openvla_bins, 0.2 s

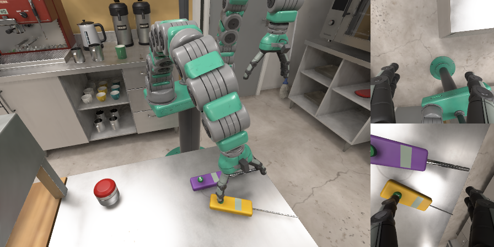R 161 171 546, 32 74 59, 84 -51 19, 126, tips 0 -76 145, 12 74 147, -12 74 147. L 305 -185 714, 2 78 62, -100 8 -6, 126, tips 0 75 145, 12 -74 147, -12 -74 147. Camera 538, -2 -78 -62

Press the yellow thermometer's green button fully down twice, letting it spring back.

128 121 122 128 128 128 255 128 128 128 128 128 128 128 128 128 128 128 128 128 128 128 255 128 128 128 128 128 128 128 128 128
